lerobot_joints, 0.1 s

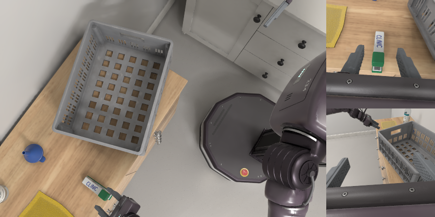R joints 36 68 -1 137 -53 34 -90, 360 -71 1187, 13 94 -32, 99 -12 3, 110. L joints 119 127 -117 105 -41 3 -114, 424 588 915, 80 0 -60, 0 -100 0, 55. Torso joints 673. Camera 337 385 1876, 10 -15 -98, -84 -55 1
{"right_j1.pos": 36.3, "right_j2.pos": 68.0, "right_j3.pos": -1.4, "right_j4.pos": 137.0, "right_j5.pos": -53.1, "right_j6.pos": 33.9, "right_j7.pos": -89.6, "right_grip.pos": 100, "left_j1.pos": 119.0, "left_j2.pos": 126.6, "left_j3.pos": -117.0, "left_j4.pos": 104.9, "left_j5.pos": -41.5, "left_j6.pos": 2.9, "left_j7.pos": -113.9, "left_grip.pos": 50, "t1.pos": 673.4}

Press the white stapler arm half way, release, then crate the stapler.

{"right_j1.pos": 36.3, "right_j2.pos": 68.0, "right_j3.pos": -1.4, "right_j4.pos": 137.0, "right_j5.pos": -53.1, "right_j6.pos": 33.9, "right_j7.pos": -89.6, "right_grip.pos": 100, "left_j1.pos": 118.9, "left_j2.pos": 126.6, "left_j3.pos": -117.0, "left_j4.pos": 105.2, "left_j5.pos": -41.5, "left_j6.pos": 2.4, "left_j7.pos": -113.4, "left_grip.pos": 50, "t1.pos": 673.4}
